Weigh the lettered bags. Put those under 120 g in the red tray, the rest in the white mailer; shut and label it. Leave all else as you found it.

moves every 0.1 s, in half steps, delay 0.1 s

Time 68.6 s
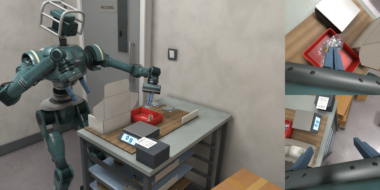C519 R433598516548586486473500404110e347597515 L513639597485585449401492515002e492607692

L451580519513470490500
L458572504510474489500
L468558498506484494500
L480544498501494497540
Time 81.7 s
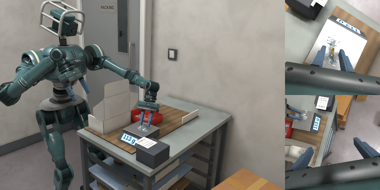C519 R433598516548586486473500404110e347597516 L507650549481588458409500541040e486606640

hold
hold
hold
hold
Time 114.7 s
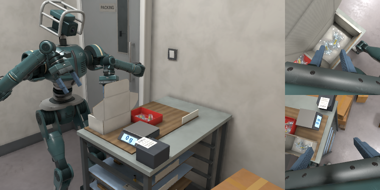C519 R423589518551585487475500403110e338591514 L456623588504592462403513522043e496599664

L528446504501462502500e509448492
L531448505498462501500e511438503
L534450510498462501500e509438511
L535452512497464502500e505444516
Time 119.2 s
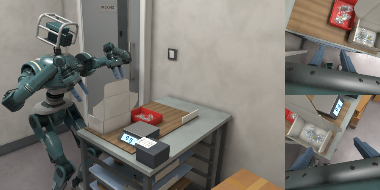C519 R427611549552585496492500400110e343612531 L467611648537588471438500421043e471591728

R500540500e502542499 L500538500e500540500
R500544500e500544500 L500544500e500544500
R500542500e500542500 L500544500e500544500
R500542500e500542500 L500542500e500542500
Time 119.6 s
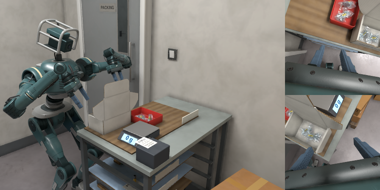C519 R427620549552585496493500400110e343621531 L467620648537588471438500421043e470600729

R500542500e500542500 L500540500e500542500
R500538500e503540501 L500538500e501540497
R500528500e504534500 L500530500e501534497
R500516500e504522500 L500518500e501522497
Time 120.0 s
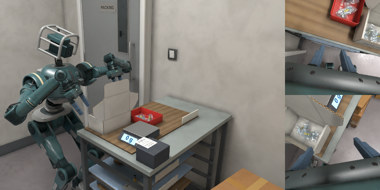C519 R427629550552585496493500400110e344630531 L467629648537588471438500421043e471609728

hold
L500500500
hold
hold
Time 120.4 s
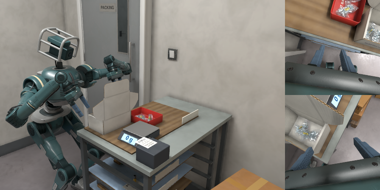C519 R427630550552585496493500400110e344632531 L467631648537588471438500421043e471612728

R500502500
R502502496498496504460 L503500494503506501497
R507504492492486514460e512478497 L512494481511520503500
R510506485489476520460e517464497 L521490472515530505500
R507504480490472522460e515462498 L524486470515534505500
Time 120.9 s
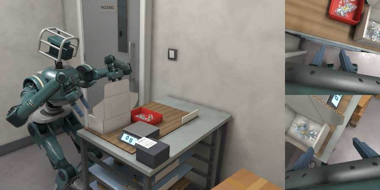C519 R427631549549587496497498400101e346631531 L468630646534589472434502425040e471612726

R504504479493472520460e512466500 L521484472515534505500e505482474
R503504477494470517460e510468501 L520482475513536506500e501472478
R504502479496468516466e510470501 L520482475511536507500e501476478
R505502481499468514500e510472501 L521486476509536508500e503492485
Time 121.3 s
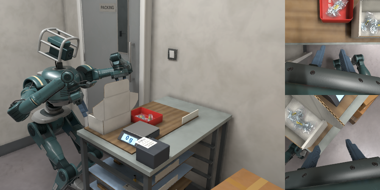C519 R429632545536593500519493402065e348623531 L473627640523594474417505445040e472609720

R508500482502468511500e511472503 L524488477508536509500e505496469
R509498483502466508500e511474503 L526490478506536510500e504498472
R510496485503464505500e514478504 L528494477503536510500e501488478
R511496487505464504500 L529498478501536509500e501490481
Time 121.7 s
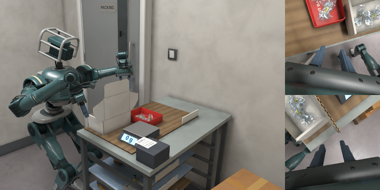C519 R430632541526596508543496410040e351617531 L477624635509597476405501469040e473607714

R513494486505464501500 L530498480499536510500e502496476
R516494488506466499500e517484506 L531504482497536511500
R518490492505470497500e520476507 L531504482494538510500
R524486498503476498500 L530504480493538508500
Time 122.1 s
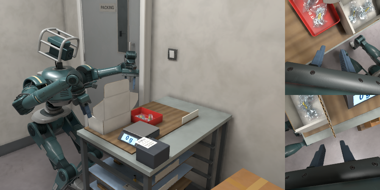C519 R433630538522596519565500424040e355614533 L484624631494597475400493495040e474606709

R523488500502486499500 L529504478491536508500
L531506477488534507500
R503498501 L531506477485534506500
L529504474484536505500
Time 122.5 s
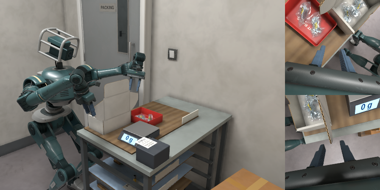C519 R437628538520595523574500433040e360611534 L490625626481594472403487523040e474608703

L530506471483534503500
L529506469481532499500
L528506468478532499500
L524506463478532499500
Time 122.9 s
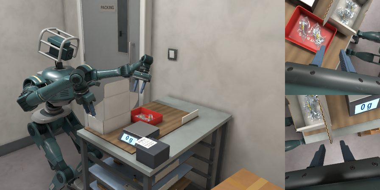C519 R437628538520595523574500432040e360611534 L497626621471589466413489548040e474610694

L517504458480528498500
L505500453485522497500
L498498462489514497500
L500498479
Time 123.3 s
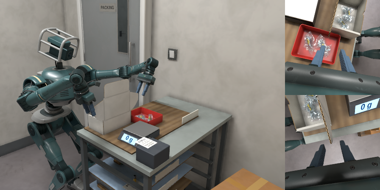C519 R437628538520595523574500432040e360611534 L500627612464584461424498565040e472609684

hold
L500500500
hold
hold
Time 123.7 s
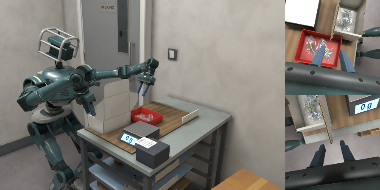C519 R437628538520595523574500432040e360611534 L500627609463584460426500567040e471608681

R511496515 L492502482
R522494529 L481502463
R524492533 L478502458
R520494526 L483502466
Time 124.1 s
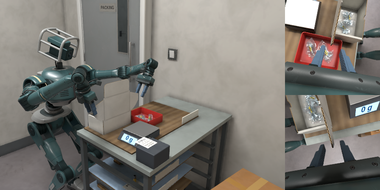C519 R439627541520595523574500432040e362611535 L498627606463584460426500567040e470608679

R511496515 L489502481
hold
L500500500
R500500500
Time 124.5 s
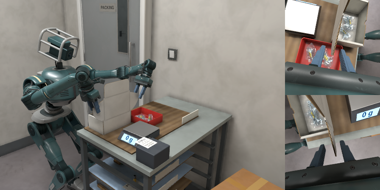C519 R442627544520595523574500432040e364610536 L495628601463584460426500567040e469608676

R500500500500500500460 L500500500500500500461
hold
hold
hold
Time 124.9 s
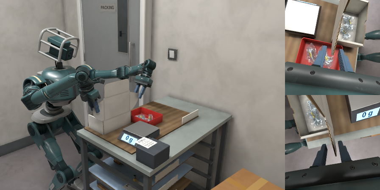C519 R442627544520595523574500432026e364610536 L495627601463584460426500567028e469608676

hold
hold
hold
hold
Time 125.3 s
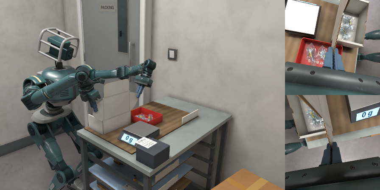C519 R442626544520595522574500432003e364610536 L495628601463584460426500567003e469608676

R496500505502508499500 L498500504500492500500
R492500509502524499500 L491500508500476500500
R488500516501534497500 L483500515500464500500
R489500518501538497500 L480500514498460501500
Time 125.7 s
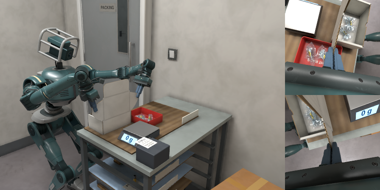C519 R441626545522595521568500427002e362611536 L495628601467584457421500562002e471610680

R489500518502538499500 L479500512498460501500
R491500517502538499500 L477500509498460501500
R492500518502540499500 L476500507498460501500
R493500520502540499500 L478500506501462502500
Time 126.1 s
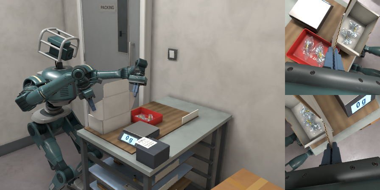C519 R439627548528595513544499410002e358611534 L491628604481584449407501536002e475614695

R495500519502540499500 L477500504501462502500
R496500521502538499500 L476500502500462500500
R498500520502538499500 L475502501498462501500
R499500522502538499500 L477500500499462503500
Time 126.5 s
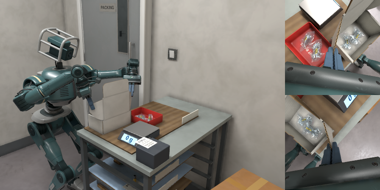C519 R437627552531595504516499401002e356611533 L486628605497583445400501507002e475614702

R500500521502538499500 L476500498501462502500
R502500520500538500500 L476500495501462502500
R505500520500538500500 L478500494501462502500
R505500520502538499500 L477500493501462502500
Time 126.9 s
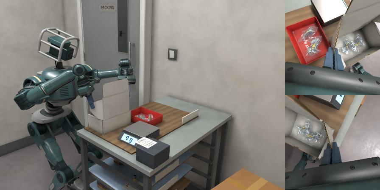C519 R437627556532595495487499401002e357609534 L481628605513583446402501478002e475612704

R505502520501538497500 L477502493498462501500
R505502520498538497500e517484509 L476502491497462499500
R508502521498538497500e517486509 L478504490497462499500
R508504521497538495500e521482513 L479504487497462499500
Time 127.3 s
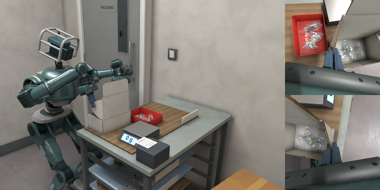C519 R438627560530594485459499409002e361606536 L477628604529582450413501451002e474608700

R508506521496536493500e512472512 L480506489494464497500
R505508520494534490500e509472511 L478510490490466494500
R503512521491530484500 L477514493485468490500
R500514523488526479500 L479518496483474487500
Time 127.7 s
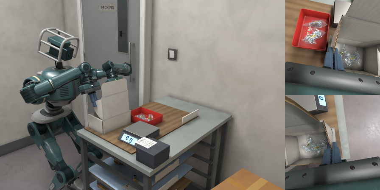C519 R439628564530592474435500424002e363601538 L472629602545578456430500428002e473606693

R494518522484518477500 L481522499480482482500
R490522519480508474500 L484526505478492478500
R487526517477498472500 L487530510476500475500e505522513
R486528515475494473500 L490532511478504471500e508526518
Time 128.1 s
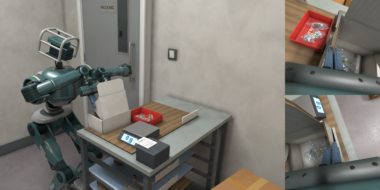C519 R438631568540581457424503435002e364601538 L469633602562563452441496419002e473608692

R485530511474490476500 L493532511480508470500e507526519
R486530508472484479500 L497532511484514468500
R488524507479484487500 L501524509490512476500
R494514506492490493500
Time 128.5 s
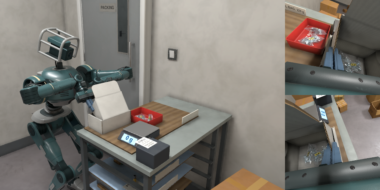C519 R435637569556561444429502430002e363604537 L467639604570538440436496423002e475614697

L502504499502502496500
hold
hold
hold
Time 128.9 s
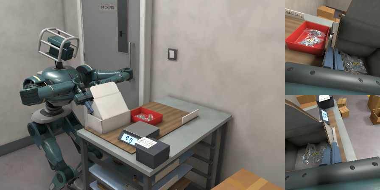C519 R434638569559556443430500428002e362605536 L467641605570533437434498425002e475615698

R500504504503496501520
hold
hold
R501500497
hold
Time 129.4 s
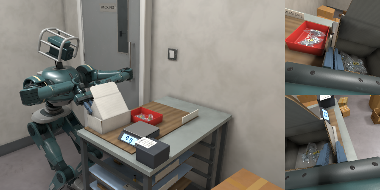C519 R434639570560557444431501427022e362605536 L467641605570533437434498425002e475615698

hold
R495494503
R486486513
R481480518
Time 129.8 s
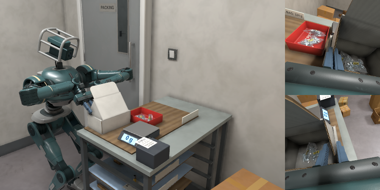C519 R434638570560557444432501427022e362605536 L467640605570533437434498425002e475615698

R479478519e502474508
R479474519500496507500e492454509
R481466518500490516500e484448512
R483458515500484523540
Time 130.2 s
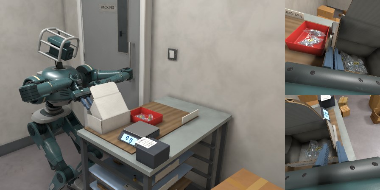C519 R429634574560558445433500426022e361599538 L467640605570534437434498425002e475615698

R485454511501480530540
R489454509502478531540
R492454507505476532540
R496454505506476531540
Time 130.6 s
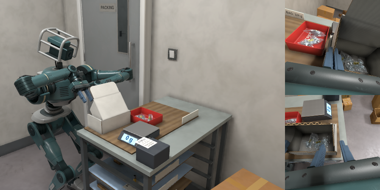C519 R426624577554570453445488418044e357592539 L467640605570534437433498425002e475615698

R498454504508476530500
R500456504509474527500
R505456504511474526500e501482509
R506456503514474524500e498474513
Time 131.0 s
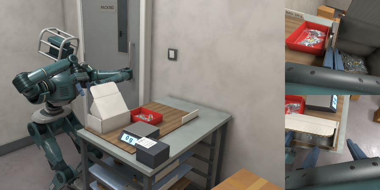C519 R425614579545583467465483408080e355589540 L467640605570534437433499425002e475615698

R511456503516472523500e503478512
R514458501518472522500e513488511
R521460500518472519500e521492513
R527466498521470516500e518486515
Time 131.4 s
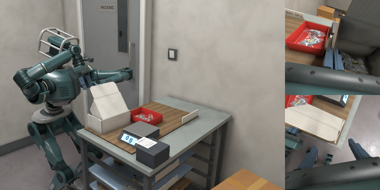C519 R427605580534593486487490401084e357585542 L467640605570534437433499425002e475615698

R534470499521470513500e522490515
R537480497522470510500
R542490496521470509500
R545500494522468506500
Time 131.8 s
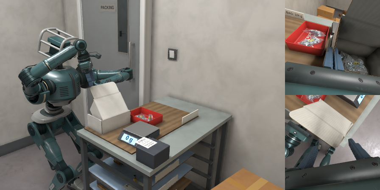C519 R433598579525597507510505401084e362584545 L467640605570534437433499425002e475615698

R545508494521468504500
R543516494522468501500
R539520496521468497500
R537524497520466495500
